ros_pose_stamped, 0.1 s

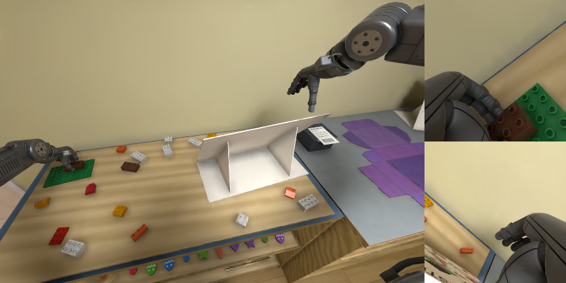R 502 -351 334, 0 0 -100, 100 0 0, 81, tips 13 -10 103, 18 89 104, 3 90 105, -11 90 102, -24 88 86. L 680 446 38, 0 -1 -100, -99 -14 0, 25, tips 12 -15 104, 18 -53 105, 4 -53 104, -9 -36 47, -18 -35 43. Base. Head -12 43. Camera 132 -19 568, 72 -15 -68, -20 -98 0
right_pose: {position: {x: 0.5024, y: -0.3506, z: 0.3341}, orientation: {x: 0.707, y: 0.707, z: 0.002, w: 0.001}}
right_gripper: {position: 0.0806}
right_thumb: {thumb_x: 0.0125, thumb_y: -0.0104, thumb_z: 0.1033}
right_index: {index_x: 0.0178, index_y: 0.0890, index_z: 0.1043}
right_middle: {middle_x: 0.0033, middle_y: 0.0896, middle_z: 0.1053}
right_ring: {ring_x: -0.0106, ring_y: 0.0899, ring_z: 0.1022}
right_little: {little_x: -0.0237, little_y: 0.0878, little_z: 0.0858}
left_pose: {position: {x: 0.6796, y: 0.4459, z: 0.0375}, orientation: {x: 0.756, y: -0.655, z: 0.004, w: 0.003}}
left_gripper: {position: 0.0251}
left_thumb: {thumb_x: 0.0122, thumb_y: -0.0155, thumb_z: 0.1045}
left_index: {index_x: 0.0182, index_y: -0.0530, index_z: 0.1046}
left_middle: {middle_x: 0.0043, middle_y: -0.0534, middle_z: 0.1043}
left_ring: {ring_x: -0.0089, ring_y: -0.0361, ring_z: 0.0468}
left_little: {little_x: -0.0182, little_y: -0.0348, little_z: 0.0427}
base: {forward: 0.0000, left: 0.0000, turn_left: 0.000}
head: {pan: -0.204, tilt: 0.743}

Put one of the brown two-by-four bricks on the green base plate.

right_pose: {position: {x: 0.5036, y: -0.3496, z: 0.3342}, orientation: {x: 0.707, y: 0.707, z: 0.001, w: 0.001}}
left_pose: {position: {x: 0.6793, y: 0.4469, z: 0.0306}, orientation: {x: 0.755, y: -0.655, z: 0.011, w: 0.009}}
left_gripper: {position: 0.0101}
left_thumb: {thumb_x: 0.0178, thumb_y: -0.0557, thumb_z: 0.0877}
left_index: {index_x: 0.0168, index_y: -0.0336, index_z: 0.0962}
left_middle: {middle_x: 0.0042, middle_y: -0.0360, middle_z: 0.0961}
left_ring: {ring_x: -0.0091, ring_y: -0.0364, ring_z: 0.0467}
left_little: {little_x: -0.0177, little_y: -0.0343, little_z: 0.0431}
